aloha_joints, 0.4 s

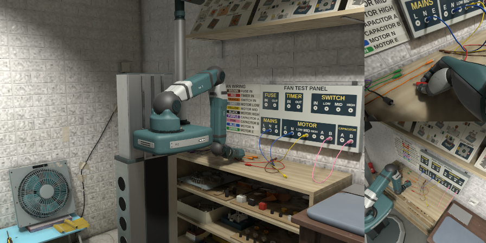R joints -97 64 117 -67 70, -49 556 11, -64 57 -51, 66 75 1, 3, tips 17 33 125, 16 58 126, 7 45 63. Torso joints 660. Base. Camera 1120 -815 457, -76 64 -14, 65 76 -1
[-1.698, 1.113, 2.050, -1.174, 1.219, 0.03, 0.017, 0.033, 0.125, 0.016, 0.058, 0.126, 0.007, 0.045, 0.063, 0.660, 0.000, 0.000, 0.000]

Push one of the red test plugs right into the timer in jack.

[-1.697, 1.115, 2.048, -1.172, 1.219, 0.09, 0.017, 0.030, 0.125, 0.016, 0.062, 0.126, 0.007, 0.045, 0.063, 0.660, 0.000, 0.000, 0.000]
